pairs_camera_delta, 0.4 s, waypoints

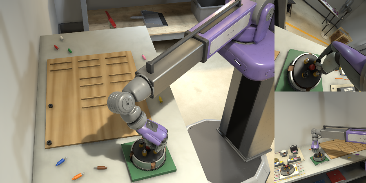R 62 187 1135, 0 74 67, 98 13 -14, 0, tips 15 35 121, 16 62 122, 6 33 81, -8 30 73, -17 31 64. Base. Camera 1847, 0 -74 -67

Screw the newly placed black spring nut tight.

position x=+1 y=+0 z=+1 rotation rx=-0.1 ry=+37.9 rz=+34.1 thumb thumb_x=+2 thumb_y=+18 thumb_z=-7 index index_x=+2 index_y=-14 index_z=-4 middle middle_x=+0 middle_y=-1 middle_z=-6 ring ring_x=+0 ring_y=-2 ring_z=-6 little little_x=+1 little_y=+0 little_z=-5 | base forward=+0 left=+0 turn_left=+0.0
